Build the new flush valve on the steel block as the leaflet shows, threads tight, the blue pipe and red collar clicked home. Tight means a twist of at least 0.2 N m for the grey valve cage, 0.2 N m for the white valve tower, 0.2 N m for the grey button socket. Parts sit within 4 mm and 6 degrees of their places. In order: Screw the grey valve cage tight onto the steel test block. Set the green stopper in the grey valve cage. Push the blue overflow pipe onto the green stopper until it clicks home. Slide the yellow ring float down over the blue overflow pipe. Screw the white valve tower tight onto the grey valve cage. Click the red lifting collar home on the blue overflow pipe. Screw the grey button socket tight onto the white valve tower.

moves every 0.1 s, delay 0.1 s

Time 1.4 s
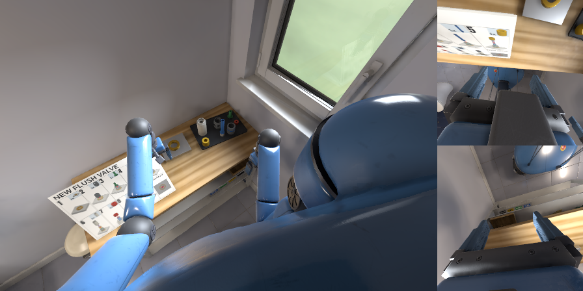C557 R545686341500600500413500451094e540652265 L434671342500600500587500549094e442637266

hold
L499500497501500500500
L498500493503499500500
L497498482506498501500
L495495469509498502500
L494493460510497502500
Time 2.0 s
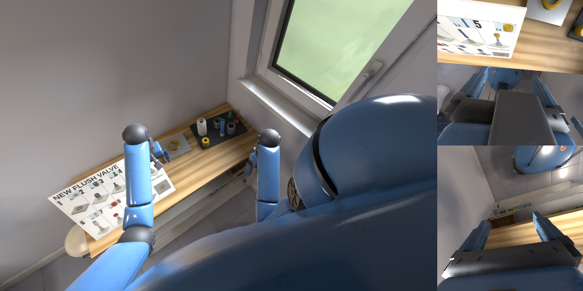C557 R545686341500600500413500451094e540652265 L433670334498600509586497551094e442643255

L494491456510497501500
R500499499 L494490456510497501500
L495490456509496502500
L496490459508496502500
L495490462507497501500
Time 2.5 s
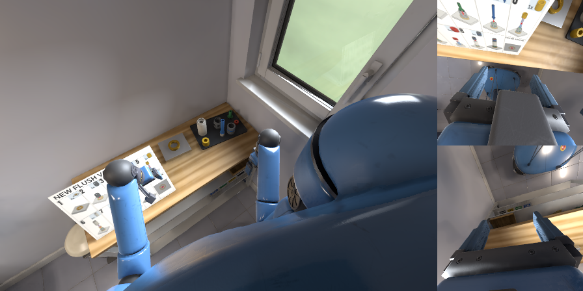C557 R545686341500600500413500451094e540652266 L430664310494596527583489555094e444651228

L496492471505498501500
L498495481503499501500
L499498490502499500500
L500499495
L500499498
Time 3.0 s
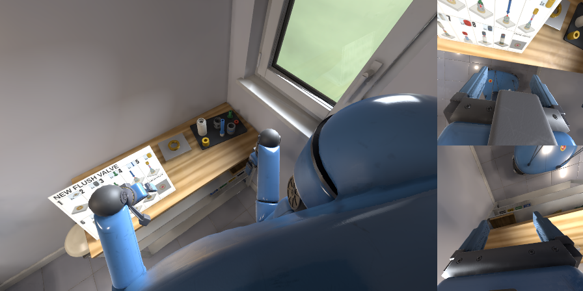C557 R545686341500600500413500451094e540652266 L428662300493594533581486556094e446652217

hold
hold
hold
B501499501
B504493504
B511483510
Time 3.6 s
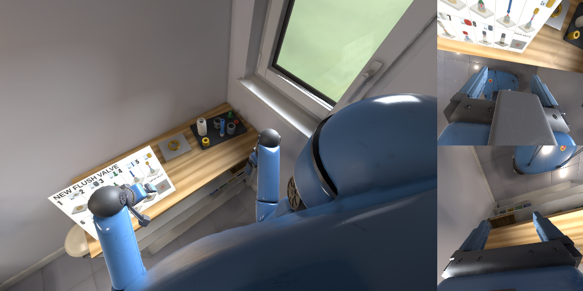C557 R545686342500600500413500451094e541652267 L428661300493594533581486556094e447652218

B519472517
L503501505500500501500 B526463522
B530455526
B533451529
B535450530
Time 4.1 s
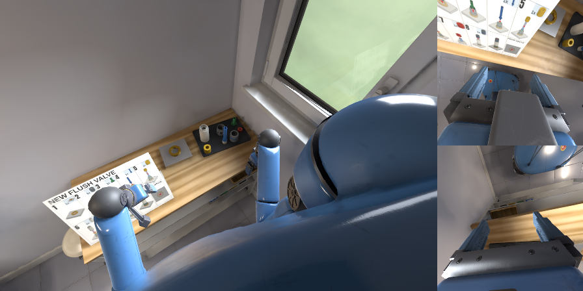C557 R545686341500600500413500451094e540652265 L428661300493594534581486556094e446652216

B534451530
B531455527
B526462524
B521470519
B514480513
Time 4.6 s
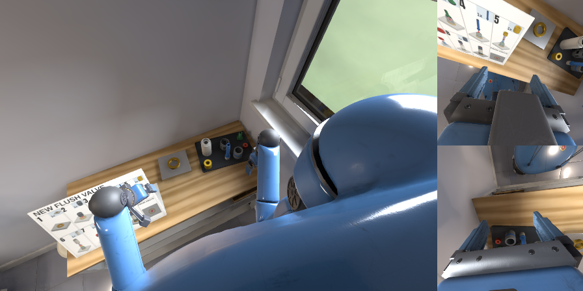C557 R545686341500600500413500451094e540652266 L428662300492594533581486556094e447652216

B506490506
hold
hold
hold
hold
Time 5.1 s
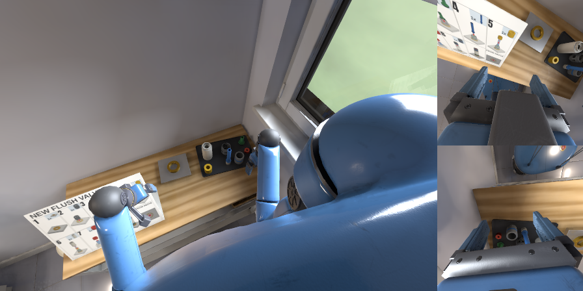C557 R546686342500600500413500451094e540652266 L429661300493594534581486556094e447652217

hold
R497503508500499500484 B500500500
R491503513500497500500
R481504521500494501500
R473506529500491501500
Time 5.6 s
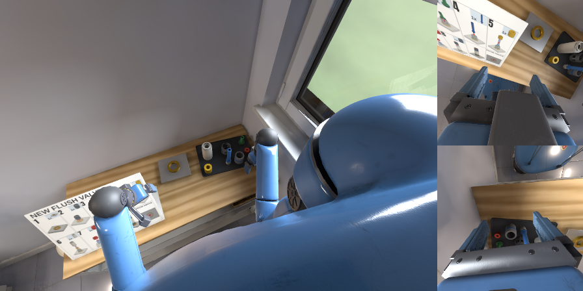C557 R542687345500600500414500448080e540652270 L428661300493594534581486556094e446652216

R469508535500490501500
R468509537500490501500
R468509538500490501500
R468509537500490501500
R468508536500490501500
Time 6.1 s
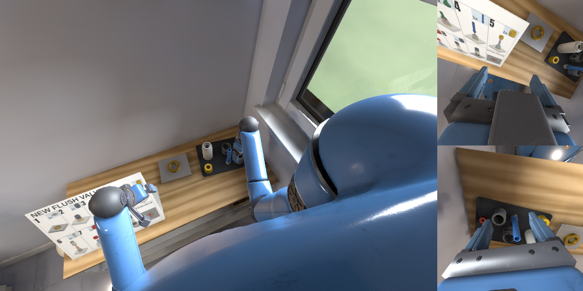C557 R525692365498600499426498433078e537650290 L428662300493594534581486556094e446652216

R468508536501489500500
R471510538501489500500
R475513539501489501500
R483519541501487501500
R494524538501486500500
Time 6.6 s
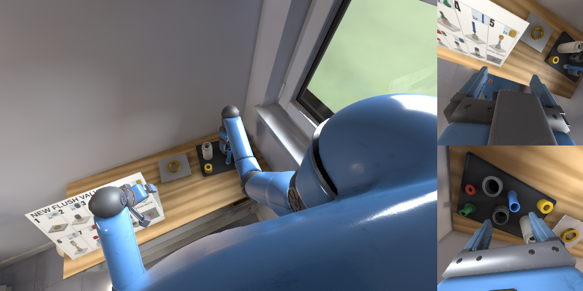C557 R510698386498600499442498419078e530641311 L429661300493594534581486556094e447652216

R507528525501485499500
R515529511501486499500
R513523501501490499500
R506515499
R502510499501499500500
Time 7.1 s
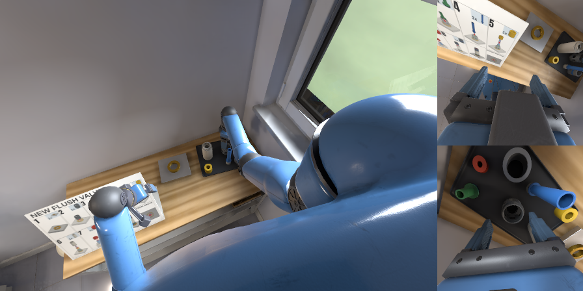C557 R513712395500600499462499408078e530637319 L428661300493594534581486556094e446652216

R501505500
hold
R500501500
hold
hold
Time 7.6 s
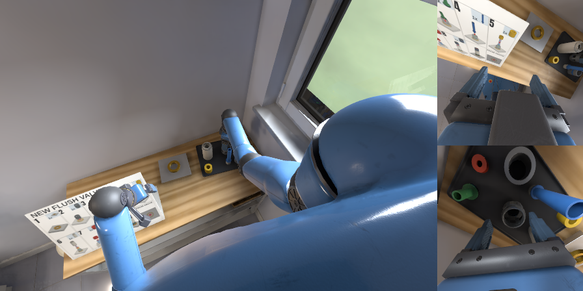C557 R513714395500600500462500407078e530637319 L429662300493594534581486556094e446652216

hold
hold
R499504497500499500500
R497510494
R498518495
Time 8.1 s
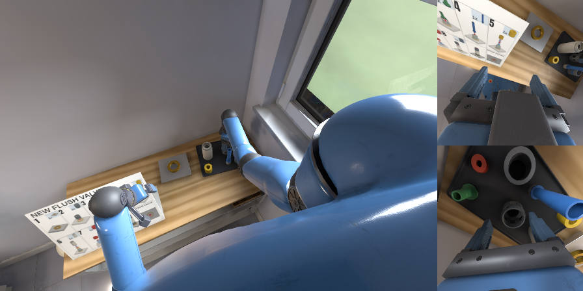C557 R513716394500600500463500407078e530637318 L429662300493594534581486556094e446652216

R499523498
R500520499
R500513499
R500507500
R500503500
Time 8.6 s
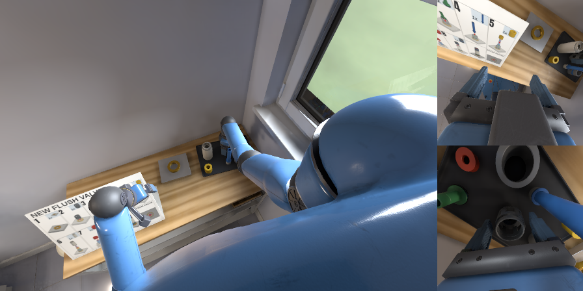C557 R512725393500600500463500407078e529635321 L429662300493594534581486556094e446652216

R500501500
hold
hold
R500500500500500499474
hold
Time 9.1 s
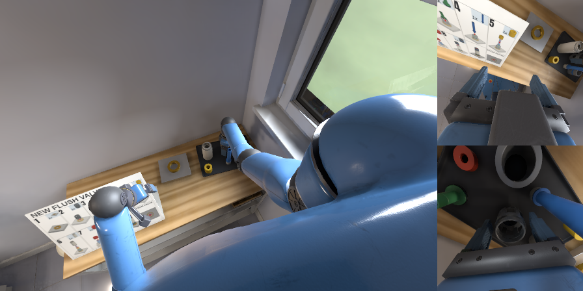C557 R512726393500600500463500407078e528634322 L429662300493594534581486556094e446652216

R500499500
hold
hold
hold
hold
hold
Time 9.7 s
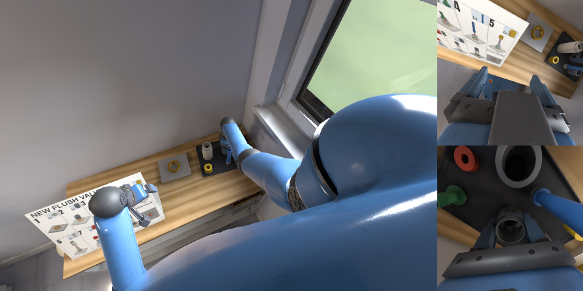C557 R512726393501600500463500407056e528634322 L428662300493594534581486556094e446652216

R500491500
R499481501
R494468506500496500500
R488458513499493499500
R482453516499491498500
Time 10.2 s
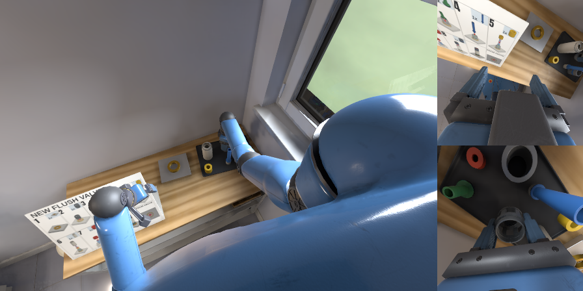C557 R510713396501600500468500405056e528635321 L428661300493594534581486556094e446652216

R477453515500489499500
R473455511501488499500
R469457507501488500500
R463462499500488500500
R458469492500487500500
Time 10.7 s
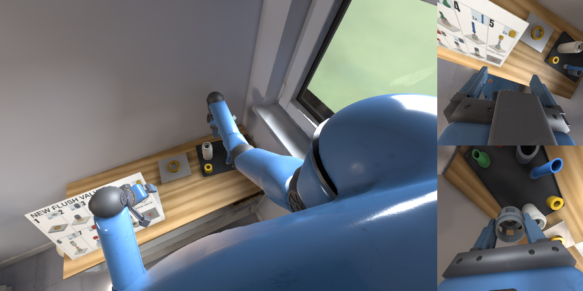C557 R494689401502600501490501401056e520630325 L428662300493594534581486556094e446652216

R454480485500487500500
R452491479500487501500
R452502475499487501500
R455510472499487501500
R457514471499488501500
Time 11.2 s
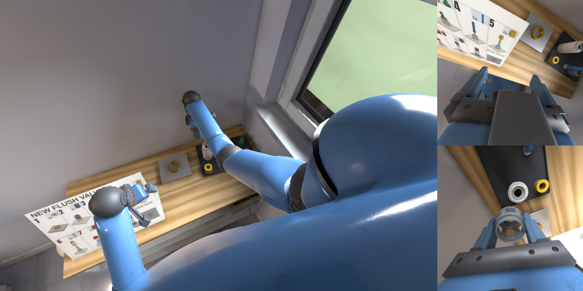C557 R468686389502600501515501401056e509630320 L429662300493594534581486556094e447652216

R458516470499488501500
R459517469500488501500
R460517468500488501500
R461517468499488501500
R463516470499489501500
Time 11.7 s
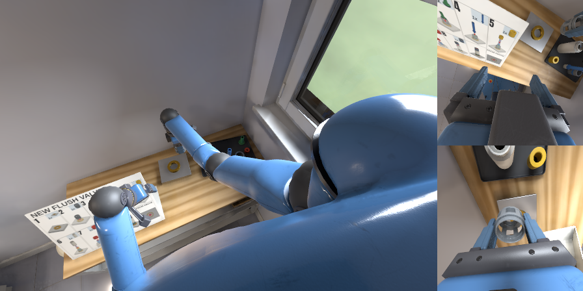C557 R445695372500600500537500407056e499629314 L429661300493594534581486556094e446652216

R471513476500491501500
R481508484500494501500
R490504491500497500500
R496501496500498500500
R499500498
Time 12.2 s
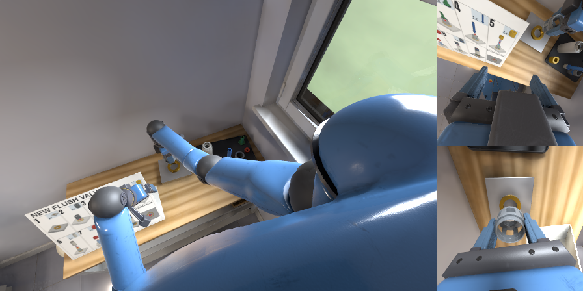C557 R436700364500600500547500412056e494627311 L429662300493594534581486556094e446652216

hold
R500500500
hold
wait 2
R500504500e500505500 L500505500e500505500
R500513500e500514500 L500513500e500514500
